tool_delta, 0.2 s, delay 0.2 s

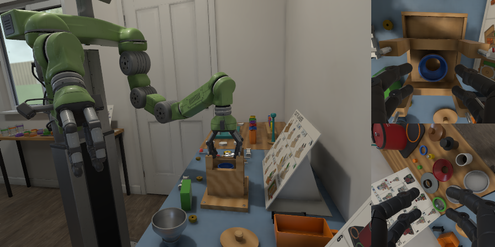R -184 141 386, 31 81 -50, -42 59 69, 38, tips 18 -27 147, 18 27 146, -18 27 146, -18 -27 146. L 125 304 815, 1 100 0, 96 -1 -27, 62, tips 19 39 146, 18 -39 147, -18 -39 146, -18 38 146. Base. Camera 466, -2 21 98, 100 8 0

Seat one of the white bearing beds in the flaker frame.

R500500500500500500501i500500500m500500500r500500500 L499499489501495500488t500492501i500509500m500508501r500492501 B500500500
